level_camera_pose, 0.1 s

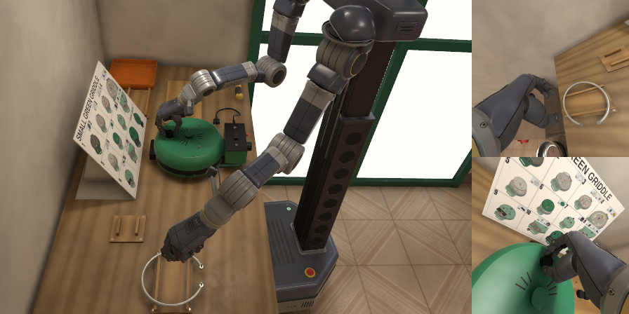R -156 971 1120, 1 100 0, -99 1 10, 18, tips 15 27 124, 26 61 126, 7 60 126, -10 43 56, -22 41 51. L -53 884 582, 0 100 0, 95 0 32, 42, tips 15 -18 124, 23 -75 126, 6 -75 125, -10 -40 66, -21 -39 60. Base. Camera 1092, 5 69 72, 100 -8 0
R461743530501600500401501510018t500500500i500500500m500500500r500500500l500500500 L487721395500600500595500532042t500500500i500500500m500500500r500500500l500500500 B500500500

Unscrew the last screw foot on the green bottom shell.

R461743530501600500406501466003t503527490i495482493m499486493l501500501 Ll500500499
